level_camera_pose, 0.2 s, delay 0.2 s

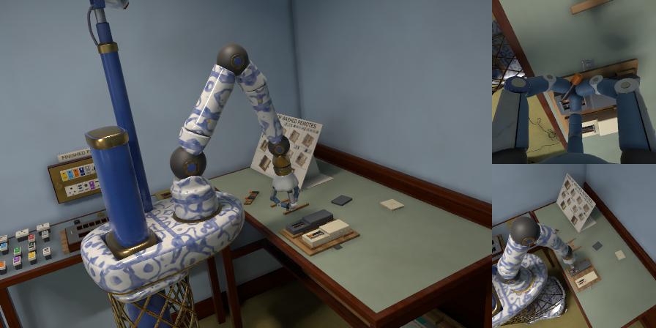R 70 683 1379, 6 99 14, 96 -2 -28, 7, tips 0 -14 132, 8 7 131, -7 7 131. Base. Camera 760, -4 34 94, 99 13 0
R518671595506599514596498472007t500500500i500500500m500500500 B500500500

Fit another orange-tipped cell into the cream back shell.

R530671568509598517569507428000t500505498i497496497m503495496
